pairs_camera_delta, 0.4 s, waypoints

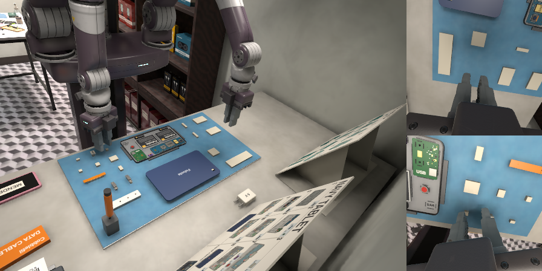R -312 26 766, -14 79 60, -45 49 -75, 24. L 91 -50 823, -14 78 60, -64 -54 55, 14. Base. Camera 578, 14 -79 -60

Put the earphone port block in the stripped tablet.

R: position x=-29 y=+7 z=-11 rotation rx=-3.1 ry=+18.1 rz=+14.0 | L: position x=+0 y=+0 z=+0 | base forward=+0 left=+0 turn_left=+0.0
